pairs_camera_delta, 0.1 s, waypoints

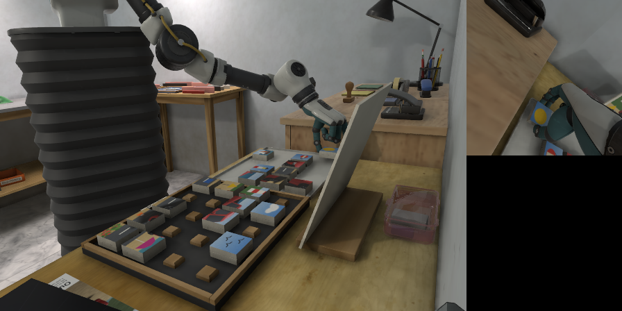R 265 -19 885, 7 96 28, 84 10 -53, 43, tips 15 17 125, 24 75 126, 6 75 125, -10 40 66, -21 39 59. Base. Camera 292, -5 -95 -29

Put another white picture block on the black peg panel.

position x=-1 y=-28 z=-8 rotation rx=-0.1 ry=-0.1 rz=-0.1 grip=-17 thumb thumb_x=+4 thumb_y=+39 thumb_z=-13 index index_x=-2 index_y=-17 index_z=-5 middle middle_x=-1 middle_y=-17 middle_z=-6 ring ring_x=+1 ring_y=+0 ring_z=-3 little little_x=+0 little_y=+0 little_z=-2 | base forward=-1 left=+0 turn_left=+0.0
